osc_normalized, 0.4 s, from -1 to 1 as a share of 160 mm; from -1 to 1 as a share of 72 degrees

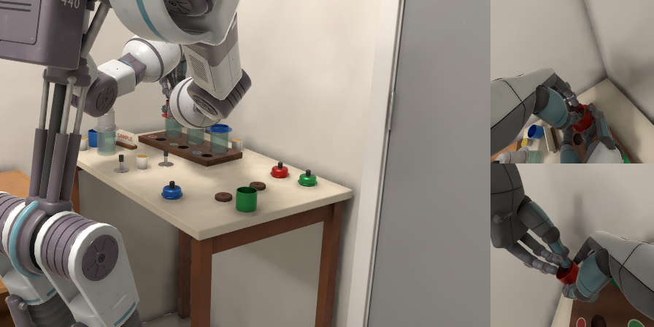R 856 433 116, 32 87 -37, 94 -35 -1, 30, tips 21 22 153, 23 88 155, 9 56 79. L 855 439 165, 1 -2 -100, -38 -93 1, 14, tips 21 -41 154, 34 -75 155, 9 -75 155. Base. Camera -803 -813 581, 82 48 -30, 51 -86 4

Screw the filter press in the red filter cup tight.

[0.000, 0.000, 0.000, 0.000, 0.000, 0.000, 0.74, 0.007, -0.002, -0.001, 0.000, 0.000, 0.000, 0.000, 0.000, 0.000, 0.000, 0.001, -0.005, 0.005, -0.001, 0.224, 0.77, 0.000, 0.000, 0.000, 0.000, 0.000, 0.000, 0.000, -0.007, 0.000, 0.000, 0.000, 0.000]
